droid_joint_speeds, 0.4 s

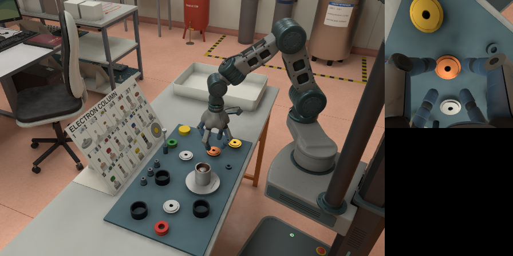R joints 50 -89 18 117 -1 45 -53, 430 90 76, 0 1 -100, -4 100 1, 63, tips 0 -41 157, 41 0 157, 0 41 157, -41 0 157. Torso joints 566. Camera -106 949 890, 48 -64 -59, -80 -60 0

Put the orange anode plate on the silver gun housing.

[0.01, 0.01, 0.03, 0.02, 0.00, -0.05, -0.02, 0.61, 0.000, 0.000, 0.000, 0.000, 0.000, 0.000, 0.000, 0.000, 0.000, 0.000, 0.000, 0.000, 0.000]
